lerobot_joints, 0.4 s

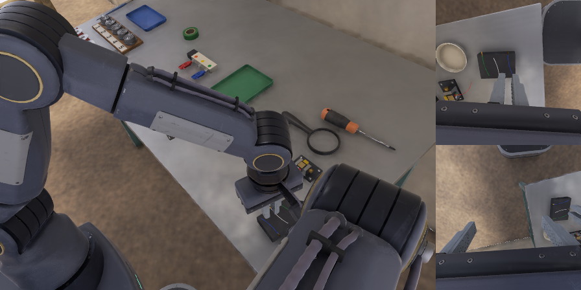R joints -13 20 3 96 -22 71 24, 445 -166 222, 0 0 -100, 0 100 0, 110. L joints -35 47 -14 89 -10 54 115, 480 18 101, 0 0 -100, -99 10 0, 10. Torso joints 491. Camera 335 -218 681, 19 60 -78, 86 -48 -16
{"right_j1.pos": -12.6, "right_j2.pos": 20.3, "right_j3.pos": 3.4, "right_j4.pos": 95.8, "right_j5.pos": -21.7, "right_j6.pos": 71.0, "right_j7.pos": 24.2, "right_grip.pos": 100, "left_j1.pos": -35.2, "left_j2.pos": 46.8, "left_j3.pos": -14.4, "left_j4.pos": 88.8, "left_j5.pos": -9.5, "left_j6.pos": 54.2, "left_j7.pos": 114.8, "left_grip.pos": 9, "t1.pos": 490.6}

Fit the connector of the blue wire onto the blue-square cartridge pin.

{"right_j1.pos": -12.5, "right_j2.pos": 20.3, "right_j3.pos": 3.4, "right_j4.pos": 95.8, "right_j5.pos": -21.7, "right_j6.pos": 70.9, "right_j7.pos": 24.2, "right_grip.pos": 100, "left_j1.pos": -36.3, "left_j2.pos": 53.4, "left_j3.pos": -15.8, "left_j4.pos": 88.4, "left_j5.pos": -7.2, "left_j6.pos": 48.3, "left_j7.pos": 122.1, "left_grip.pos": 9, "t1.pos": 490.6}
